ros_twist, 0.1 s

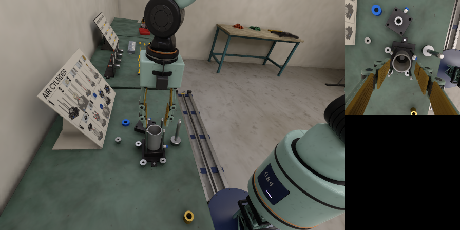R 606 -192 1021, 1 0 -100, -100 0 -1, 67. Camera 660 254 1433, -19 -74 -64, -98 14 12

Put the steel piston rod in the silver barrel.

twist: {linear: {x: -0.147, y: -0.052, z: 0.092}, angular: {x: 0.02, y: 0.03, z: 0.00}}
gripper: {position: 0.035}
